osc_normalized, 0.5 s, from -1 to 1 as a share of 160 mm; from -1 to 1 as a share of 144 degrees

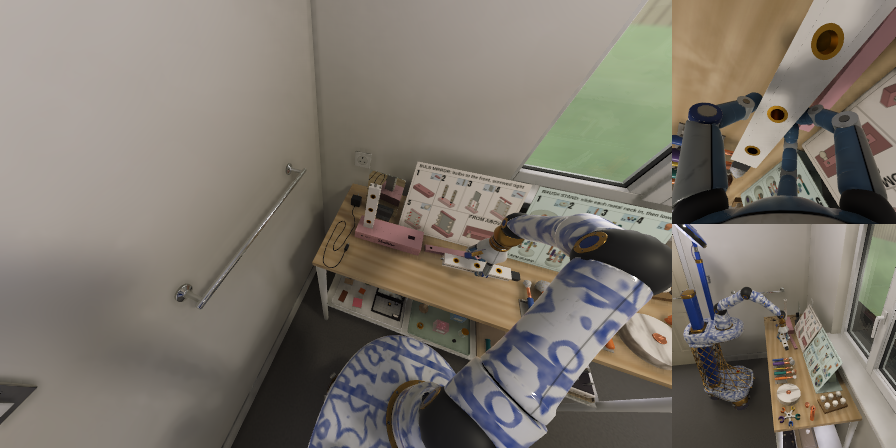R 597 -148 79, 10 -3 -99, 99 9 10, 32, tips 0 -35 146, 9 16 140, -9 16 140. Base. Head 22 50. Camera 12 180 809, 60 24 -77, 38 -93 0

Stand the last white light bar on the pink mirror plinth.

[0.002, 0.017, 0.021, 0.001, -0.011, -0.010, 0.76, 0.000, 0.000, 0.000, 0.001, -0.005, 0.007, -0.003, -0.005, 0.006, 0.000, 0.000, 0.000, 0.000, 0.000]
